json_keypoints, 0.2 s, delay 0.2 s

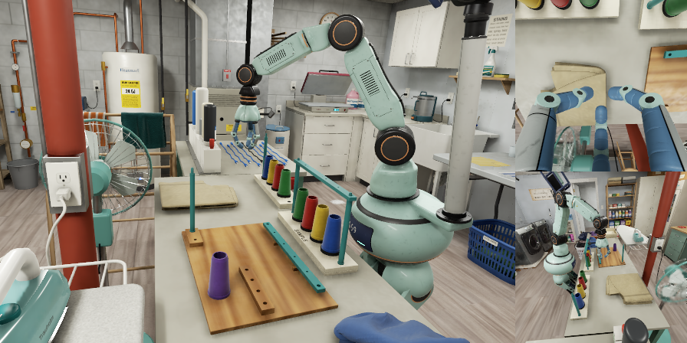R 392 -284 247, -1 0 -100, 49 87 0, 24, tips 0 -21 146, 17 10 146, -17 10 145. Base. Camera 683 919 525, -26 -92 -29, -97 25 5
{"arm": {"points": [392.8, -283.8, 367.5, 381.2, -303.4, 247.6, 403.2, -264.8, 247.4], "thumb": [0.0, -20.6, 145.6], "index": [17.1, 10.1, 145.5], "middle": [-17.3, 10.2, 145.4]}, "base": [0.0, 0.0, 0.000]}

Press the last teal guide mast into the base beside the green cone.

{"arm": {"points": [462.5, -211.8, 384.5, 450.7, -232.4, 264.6, 473.6, -191.5, 264.4], "thumb": [0.0, -21.4, 146.4], "index": [18.8, 10.7, 146.2], "middle": [-19.0, 10.8, 146.1]}}
